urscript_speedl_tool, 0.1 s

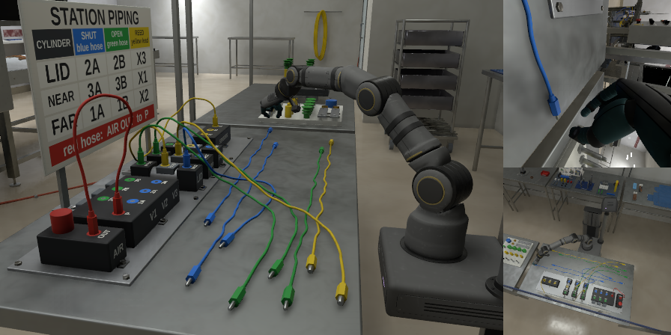R 74 304 1491, 18 72 67, -98 5 21, 11, tips 13 23 105, 13 56 105, 6 37 62. Base. Camera 357, 0 31 95, 100 0 0

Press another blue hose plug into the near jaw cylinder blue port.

speedl(in_tool([0.000, 0.000, 0.000, 0.00, 0.00, 0.00]), a=5)
rq_move(223)
set_thumb([0.000, 0.000, 0.000])
set_index([0.000, 0.000, 0.000])
set_middle([0.000, 0.000, 0.000])
set_base([0.000, 0.000, 0.00])
